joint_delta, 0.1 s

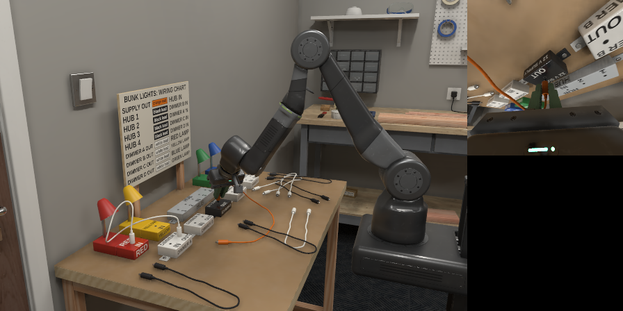R joints -12 45 102 -72 29 116, 628 -4 66, 44 -37 -82, 64 77 -1, 12. Torso joints 425. Base. Camera 81 1183 567, 37 -89 -27, -92 -38 -1

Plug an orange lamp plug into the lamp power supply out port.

R503507502483496516488 B500500500
